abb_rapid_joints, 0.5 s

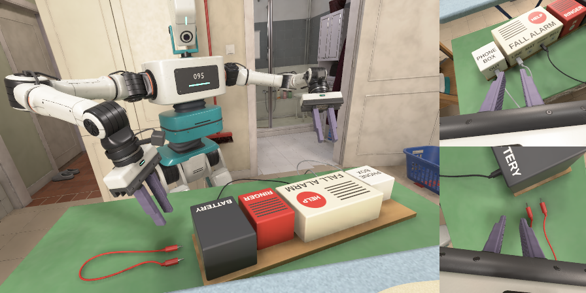R joints 106 68 -115 96 -74 70 -14, 470 -347 80, 6 24 -97, 61 -78 -15, 29. L joints 65 57 -61 101 -97 56 -7, 590 192 154, 50 -49 -72, -71 -71 0, 32. Torso joints 314. Base. Camera 909 -471 410, -76 54 -36, 61 79 -9
T_ROB_R: MoveAbsJ [105.8,68.0,-115.2,96.0,-73.7,69.8,-14.1], vmax, fine, tool0;
T_ROB_R: g_MoveTo 29.5;
T_ROB_L: MoveAbsJ [65.4,57.1,-61.1,100.8,-96.9,55.9,-6.9], vmax, fine, tool0;
T_ROB_L: g_MoveTo 32.0;
Set_torso [313.8];
Set_base [0.0,0.0,0.0];

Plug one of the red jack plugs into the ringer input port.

T_ROB_R: MoveAbsJ [99.6,75.4,-110.9,88.1,-62.4,66.0,-49.7], vmax, fine, tool0;
T_ROB_L: MoveAbsJ [65.5,57.1,-61.2,100.8,-97.0,55.9,-6.8], vmax, fine, tool0;
